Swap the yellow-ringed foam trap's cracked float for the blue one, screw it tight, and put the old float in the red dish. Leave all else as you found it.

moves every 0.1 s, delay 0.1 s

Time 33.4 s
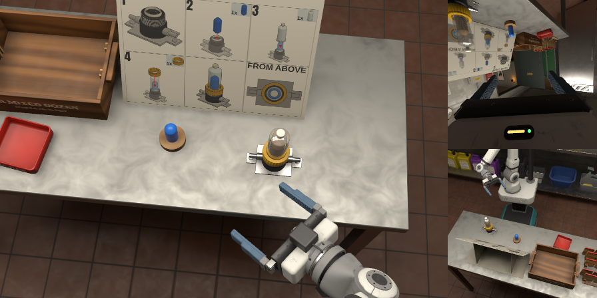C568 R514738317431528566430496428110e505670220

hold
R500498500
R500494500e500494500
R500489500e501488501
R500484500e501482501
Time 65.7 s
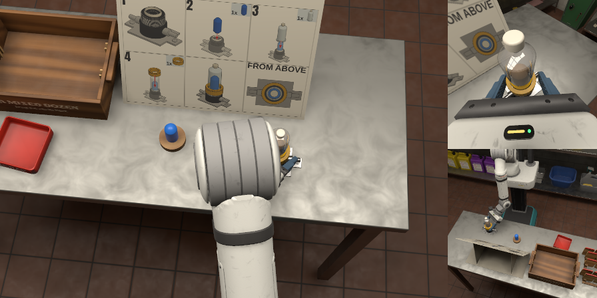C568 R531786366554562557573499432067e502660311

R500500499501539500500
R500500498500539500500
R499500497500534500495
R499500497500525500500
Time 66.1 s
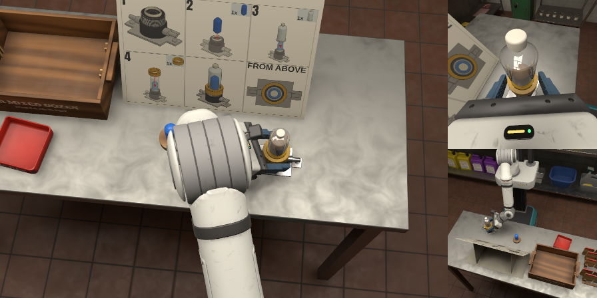C568 R531786365578562514517500402067e495669315

R500500498500513500486
R501500499500499500500
R501500502500486500500
R501499503500474500500
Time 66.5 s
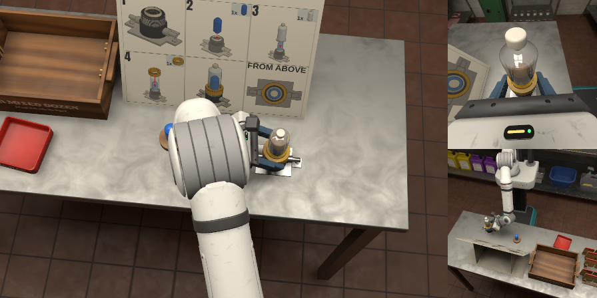C568 R531786364579562502503500400058e495671316

R501499504500466500500
R501499504500462500500
R499499504500461500500
R499499503499462500500
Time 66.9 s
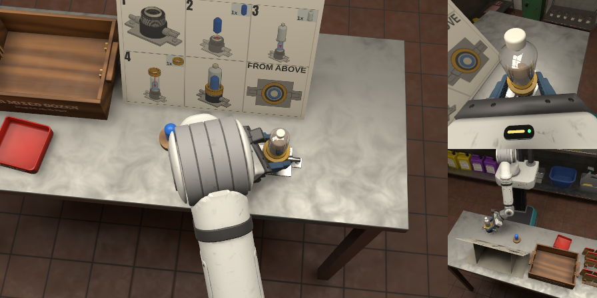C568 R531786366566561544555500417058e499662311

R498499502499463500500
R498499502499464500500
R498499502499463500500
R498499501500463500500
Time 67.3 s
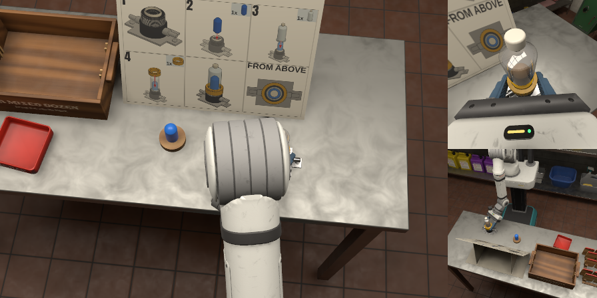C568 R530786367537561570588500453058e509659310

R497499501500462500500
R497499501500462500500
R497499500500462500500
R497499500501463500500
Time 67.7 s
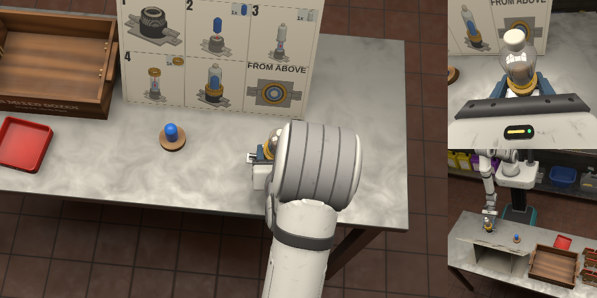C568 R528786367493562578600500509058e530658308

R497499499501464501500
R497498499501463501500
R497498498501462500500
R498498498501462500500
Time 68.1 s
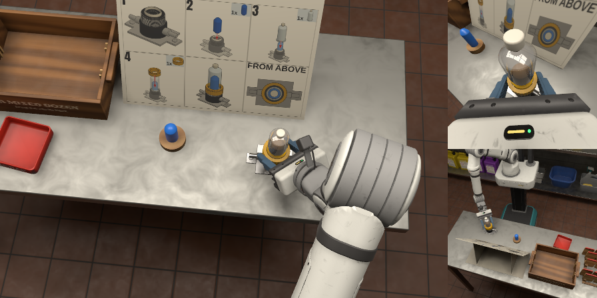C568 R527786366452562563579500561058e545661306

R498498498501463501500
R499499498501470500500
R500499498501480500510
R501499499500493500500
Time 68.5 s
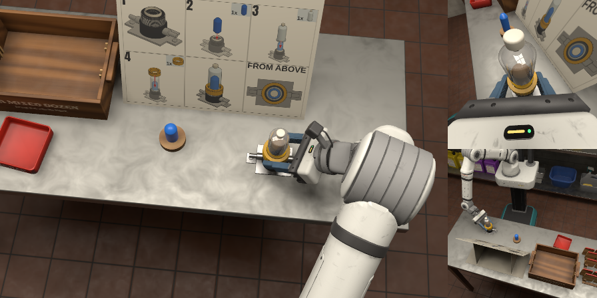C568 R526786364426562527534500594058e551669309

R501499500500505500500
R500499502501518500500
R500499503501529500500
R502499503500536500500
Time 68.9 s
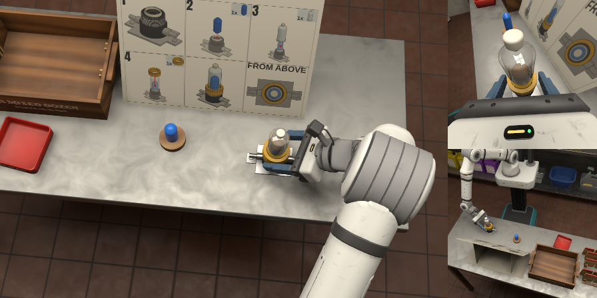C568 R526786365428561533542500591068e551667308

R503500502500538500500
R503501502500538499500
R503501502499538499500
R503500502499538499500
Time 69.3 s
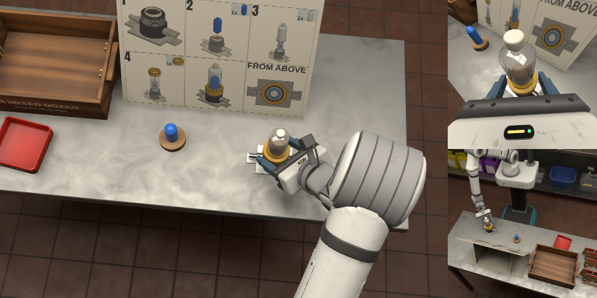C568 R527786366456561566583500555068e544661306

R504500501500538499500
R504499501501538499500
R504499501500539499500
R504499501500539499500
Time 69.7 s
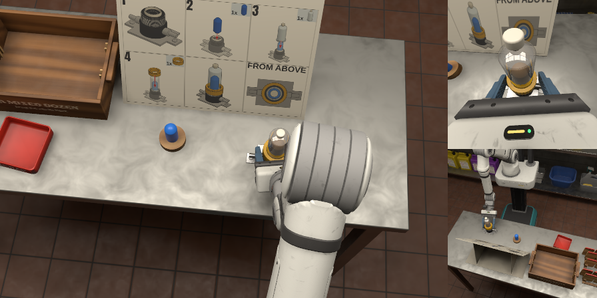C568 R529786366498562579600500502068e527658309

R503499501501538499500
R503499500501538499500
R502499500501538499500
R501499499501538499500
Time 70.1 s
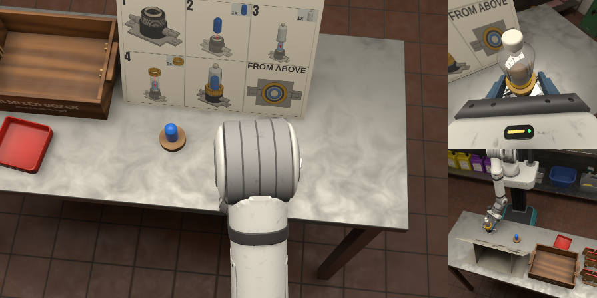C568 R531786366546562564581500442068e504660310

R501499499500539500500
R501499499500540500500
R501500499500539500500
R499501497500537500500
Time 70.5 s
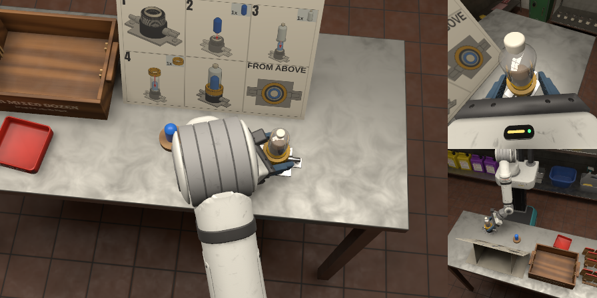C568 R531785365571562533543500410068e497664312

R499501497500528500500
R500500498500518500500
R501499498500509500500
R500500499500503500500
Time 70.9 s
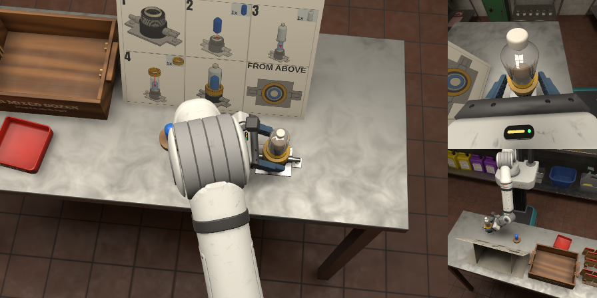C568 R531786364579562501502500400068e495671316

hold
hold
R501499501500495500486
R501499501500488500500
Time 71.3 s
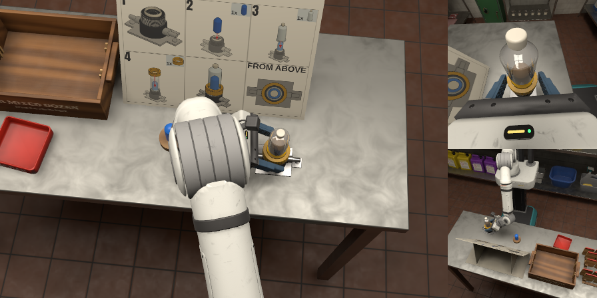C568 R531786364579562499499500400068e496672317

R500499502501477499500
R500499503501467500500
R499499504500462500500
R499499503500461500500
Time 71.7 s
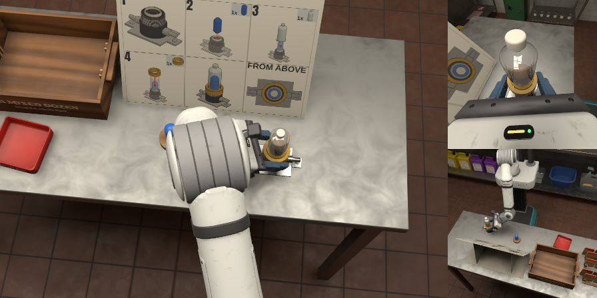C568 R531786365575561525531500405058e496666313

R498499503499462500495
R498499502499464500500
R498499502499464500500
R498499501499463500500
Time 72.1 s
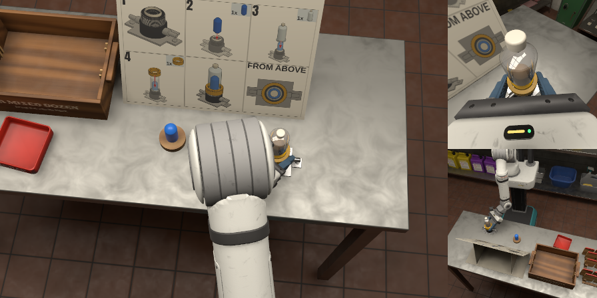C568 R530786367545561565582500443058e508659310

R497499501500463500500
R497499500500463500500
R497499500500462500500
R497499500500462500500
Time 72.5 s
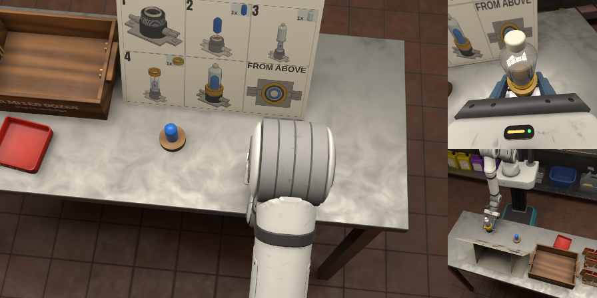C568 R528786367503561579600500497058e528658309

R497499499500463501500
R497499499500463501500
R497498498501463500500
R497497498501464500500
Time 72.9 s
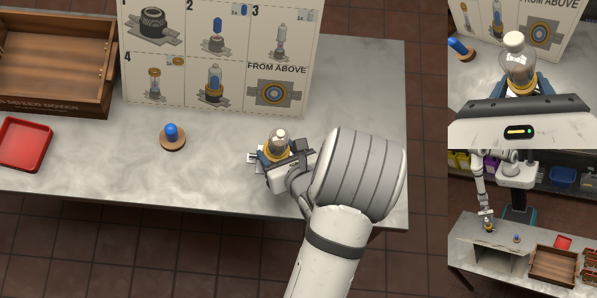C568 R527786366459562567586500552058e544660306

R498497498501464500500
R499498497500463501500
R500499496500465501500
R500500497500474500500
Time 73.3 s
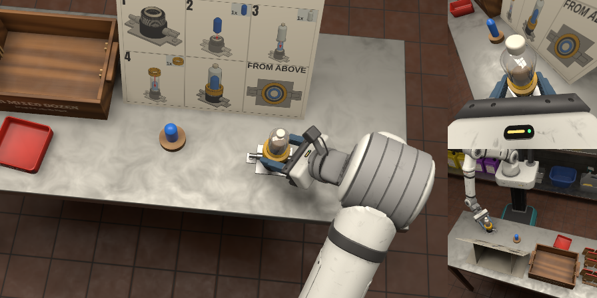C568 R526785365433561542552500585058e550665307

R500500498500485500500
R500499499500493500500
hold
hold
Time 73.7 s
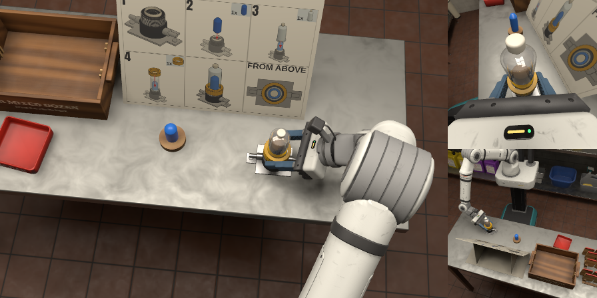C568 R526785364424561522528500596058e551669309

R500501500
R500503500500501500510
hold
hold
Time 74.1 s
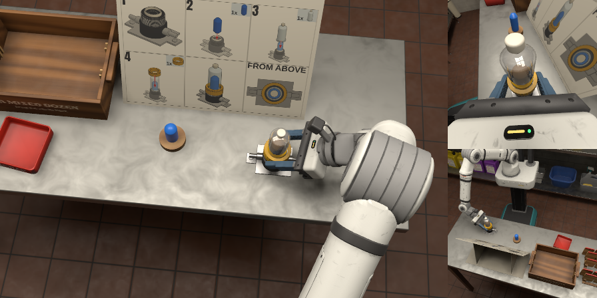C568 R526785364424561522528500596061e551670309

hold
hold
R500498500500502500500
R500495500500506500500
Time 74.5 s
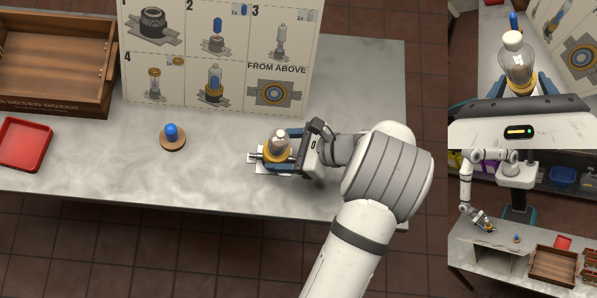C568 R526785364425561523530500596068e551669309

R500491500500512500500
R500487501500517500497
R501483502500523500500
R501481502500526499500
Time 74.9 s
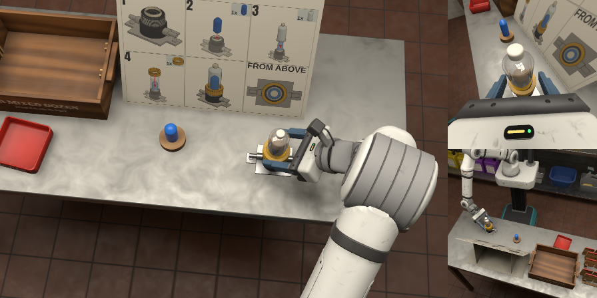C568 R526780365433561542552500585065e549661304

R501483501500524499500
R501486501500520500493
R501491501500514500500
R501494500500508500479
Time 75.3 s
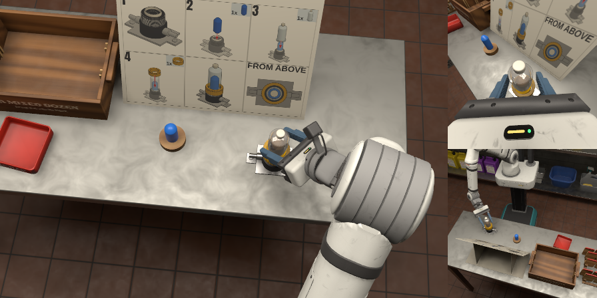C568 R527774366447561559574500567058e544654300

R501497500500504500500
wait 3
R500500500500500500495
hold
hold
R500493500
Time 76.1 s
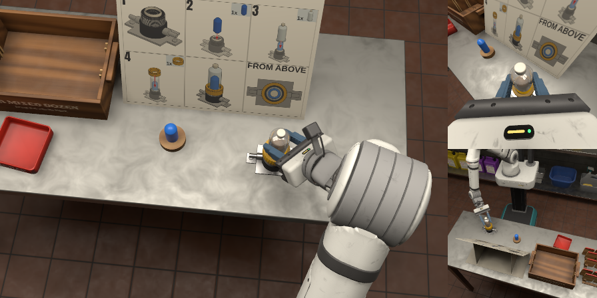C568 R527773366451561562578500563041e543652298

R500485500
R500471500500502500500
R499460500500504500500
R498457499500505500500
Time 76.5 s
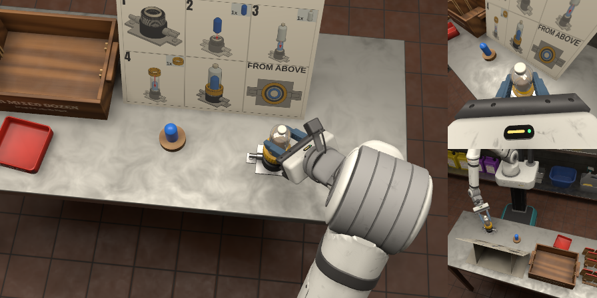C568 R527764366452561563579500561041e539643290

R495462498500505500500
R486476493500506500500
R476493488500507500500
R470516485500509500500
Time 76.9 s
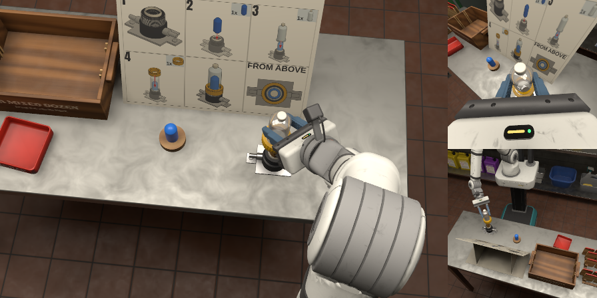C568 R523751363458562567584500554041e531635281

R469535483500511500500
R473549484500512500500
R479552487500511500500
R486547490500509499500
